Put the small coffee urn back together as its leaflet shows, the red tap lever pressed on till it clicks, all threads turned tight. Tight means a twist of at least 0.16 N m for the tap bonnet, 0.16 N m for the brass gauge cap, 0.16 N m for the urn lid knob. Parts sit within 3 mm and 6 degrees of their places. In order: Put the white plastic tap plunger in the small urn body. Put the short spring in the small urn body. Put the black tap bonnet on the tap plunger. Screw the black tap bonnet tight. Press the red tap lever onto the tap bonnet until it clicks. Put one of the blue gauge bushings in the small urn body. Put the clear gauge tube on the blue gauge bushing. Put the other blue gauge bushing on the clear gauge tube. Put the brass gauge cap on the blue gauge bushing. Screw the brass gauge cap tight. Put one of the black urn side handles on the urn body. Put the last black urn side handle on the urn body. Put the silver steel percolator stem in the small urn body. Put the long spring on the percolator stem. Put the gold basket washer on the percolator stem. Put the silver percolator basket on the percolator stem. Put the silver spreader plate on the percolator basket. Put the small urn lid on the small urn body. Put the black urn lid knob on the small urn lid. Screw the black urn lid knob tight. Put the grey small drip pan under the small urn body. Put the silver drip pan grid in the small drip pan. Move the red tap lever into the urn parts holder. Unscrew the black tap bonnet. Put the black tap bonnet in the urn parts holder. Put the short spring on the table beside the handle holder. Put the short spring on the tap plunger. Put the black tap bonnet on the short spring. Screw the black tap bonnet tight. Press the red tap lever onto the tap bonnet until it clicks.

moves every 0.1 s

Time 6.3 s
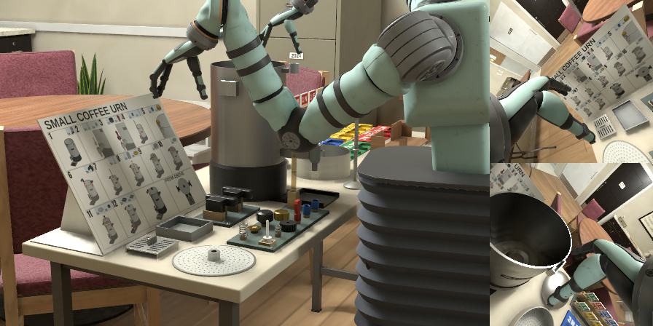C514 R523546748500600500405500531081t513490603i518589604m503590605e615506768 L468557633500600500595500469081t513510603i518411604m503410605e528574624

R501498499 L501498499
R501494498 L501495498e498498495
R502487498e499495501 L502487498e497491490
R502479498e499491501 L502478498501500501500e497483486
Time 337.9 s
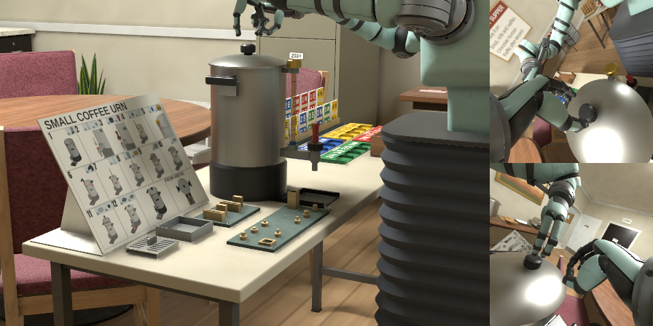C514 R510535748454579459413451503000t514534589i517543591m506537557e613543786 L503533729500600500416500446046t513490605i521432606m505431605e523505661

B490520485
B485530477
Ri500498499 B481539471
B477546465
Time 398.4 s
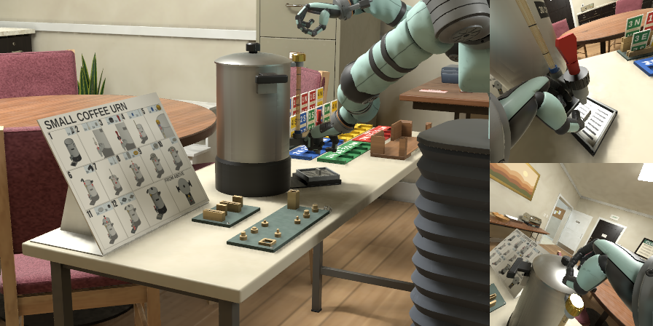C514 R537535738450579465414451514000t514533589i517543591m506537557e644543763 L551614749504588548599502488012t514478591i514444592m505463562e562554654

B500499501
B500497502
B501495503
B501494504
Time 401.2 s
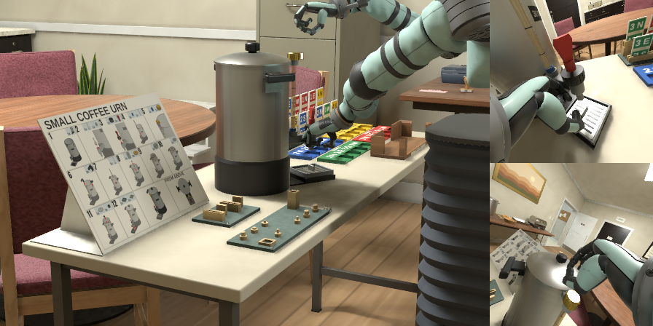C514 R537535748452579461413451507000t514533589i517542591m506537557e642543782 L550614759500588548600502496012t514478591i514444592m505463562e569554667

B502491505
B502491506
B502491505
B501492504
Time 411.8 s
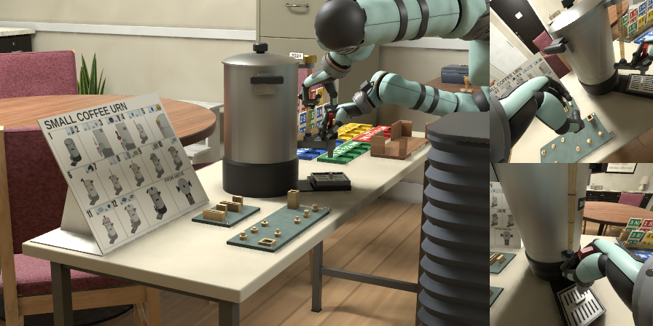C514 R552600736454574451428500569000t512534604i520541605m505547605e661584754 L543574680512597523588500453013t514478591i514443592m505463562e542519586

Rt500483501i502517502m501515501
Rt501474501i501527502m501524501
Rt501475500i501526500m500522500
Ri499517498m500515499
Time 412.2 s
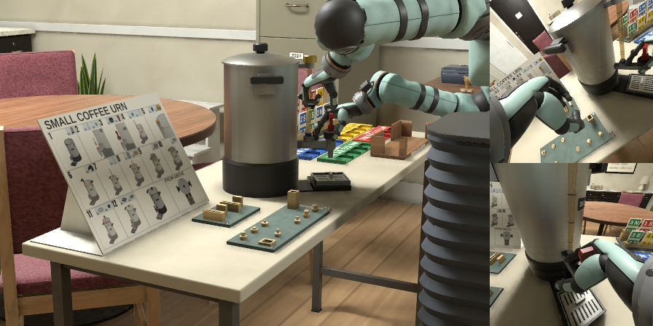C514 R552600736454574451428500569046t513509605i521565608m506570606e661584754 L543574680512597523588500453013t514478591i514443592m505463562e542519586

Ri498510497
Ri499508498
Ri500507498
Ri500508499
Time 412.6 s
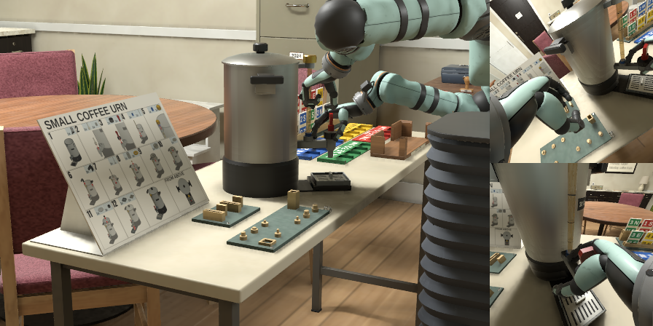C514 R553600736454574451427500569056t513504604i520570605m506574605e661584754 L543574680512597523588500453013t514478591i514443592m505463562e542519586

Ri500508499
Ri500508499
R500499500i500509499
R503495504i501509499
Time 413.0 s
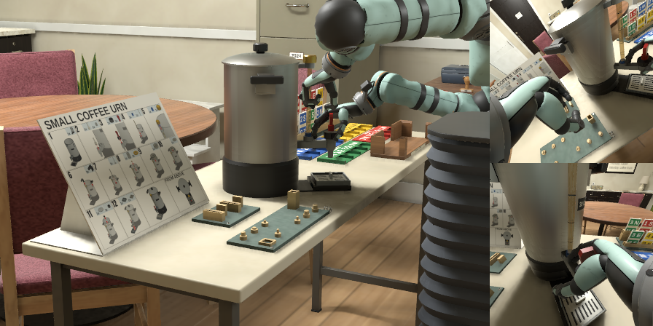C514 R553600736454574451427500569057t513504604i519573605m506574605e661584754 L543574680512597523588500453013t514478591i514443592m505463562e542519586

R506488510i501510499
R509483514i501506500
R511482516i500499501
R508486518498498500500i500495501
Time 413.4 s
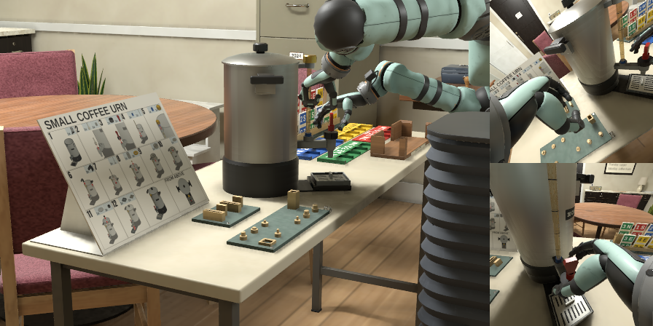C514 R556593742454574451427501569060t513504604i520579605m506574605e664582758 L543574680512597523588500453013t514478591i514443592m505463562e542519586

R502491520496495499500i500494501
R494498522494492497500
R487504523491489497500
R485507524490488497500
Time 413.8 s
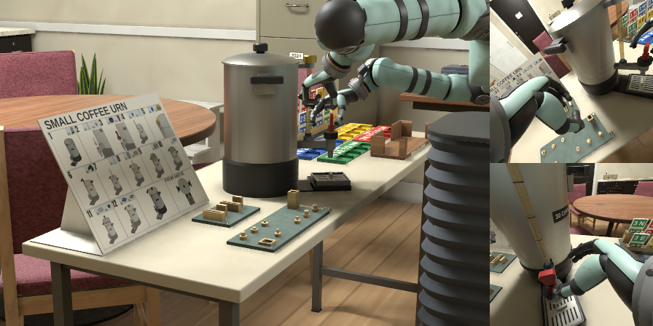C514 R553594751465569437419511557058t513504604i520574606m506574605e662574770 L543574680512597523588500453013t514478591i514443592m505463562e542519586

R484508524490488496500
R485507521490489497500
R488506518492491498500
R492503511495494499500
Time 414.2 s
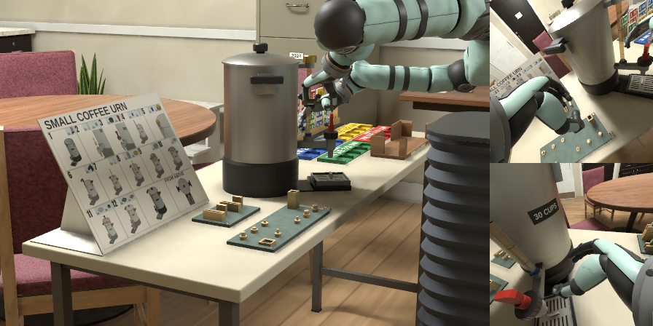C514 R547597760479561424412521542058t513504604i520574606m506574605e652566776 L543574680512597523588500453013t514478591i514443592m505463562e542519586

hold
R501498500
hold
Rt500502500m500499500
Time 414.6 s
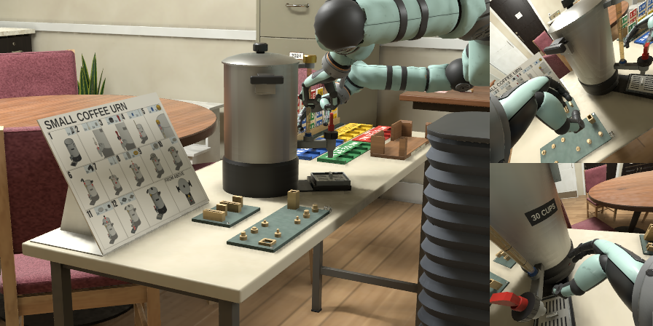C514 R547597760479561423411521541058t513504604i520574606m506574605e650566776 L543574680512597523588500453013t514478591i514443592m505463562e542519586

Rt500506500i500496500m500495500
hold
Rt500506500i500496500m500495500
Rt500505500i500496500m500495500
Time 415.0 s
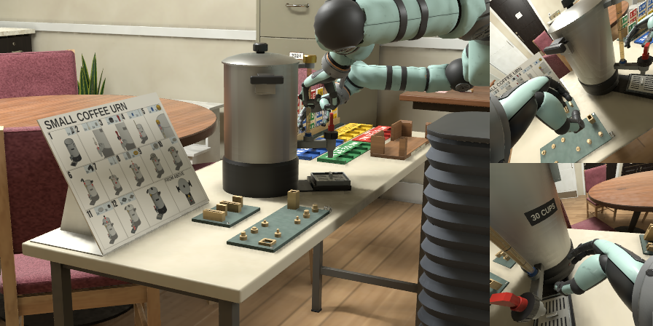C514 R547598760479561423411522541047t513510604i520570606m506569605e650566776 L543574680512597523588500453013t514478591i514443592m505463562e542519586

Rt500505500i500495500m500495500
Rt500504500m500495500
Rt500504500i500495500m500495500
Rt500504500i500495500m500495500
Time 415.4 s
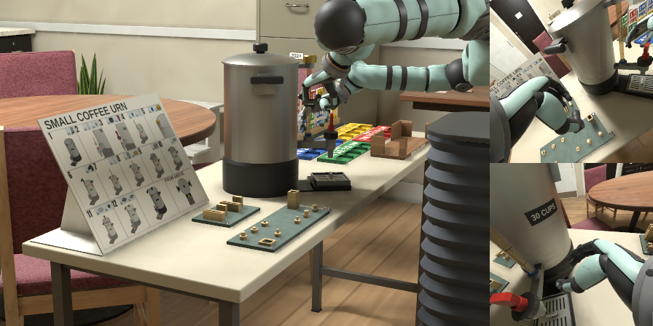C514 R547598760479561423411522541036t513515604i520565606m506563605e650566776 L543574680512597523588500453013t514478591i514443592m505463562e542519586

Ri500494500m500495500
Rt500503500i500494500m500495500
Rt500503500i500494500m500494500
Rt500504500i500494500m500494500
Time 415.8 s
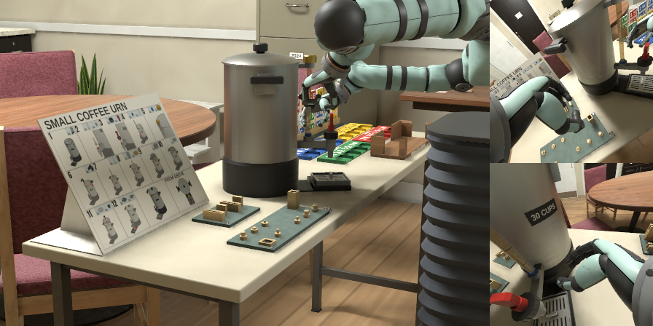C514 R547598760479561423411522541026t513518604i520558606m506557606e650566776 L543574680512597523588500453013t514478591i514443592m505463562e542519586

Ri500494500m500494500
Rt499504500i500494500m500494500
Rt499504500i500494500m500494500
Rt500504500i500493499m500494499
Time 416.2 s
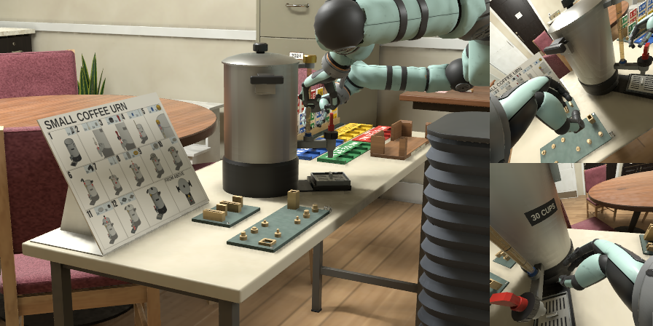C514 R547598760479561423411522541015t512523604i520550606m506549606e650566776 L543574680512597523588500453013t514478591i514443592m505463562e542519586

Rt500504500i500493499m500494499
Rt500504500i500494500m500494500
Rt500505500i500495500
Rt500505500m500497500
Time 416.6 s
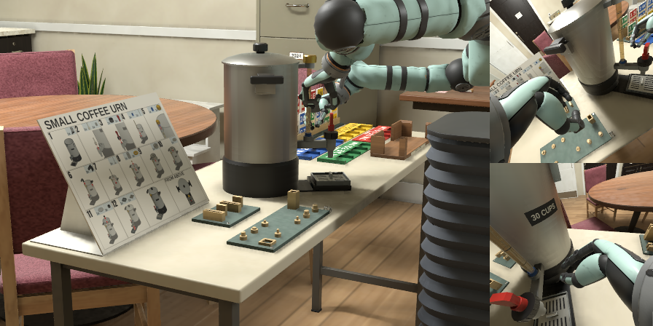C514 R547598760479561423411522541003t513528604i521543606m506543605e650566776 L543574680512597523588500453013t514478591i514443592m505463562e542519586

Rt500505500
Rt500505500
R501502494t500505500
R502508487t500505500
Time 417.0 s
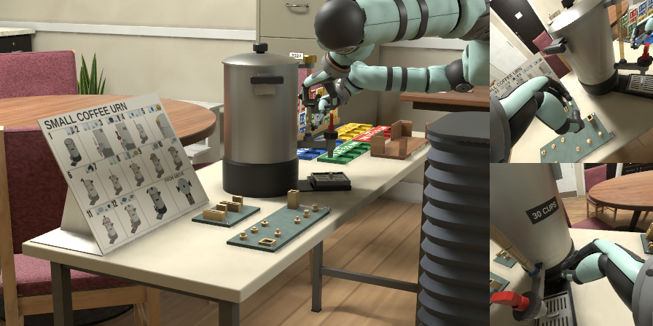C514 R547599758479561423411522541000t513533605i520542605m506542605e650566776 L543574680512597523588500453013t514478591i514443592m505463562e542519586

R502512482t500502500i499500500m500499500
R502513479t501511495i498494498m499494497
R503511481500500499500t503523488i496488495m498488493
R503508483t503523489
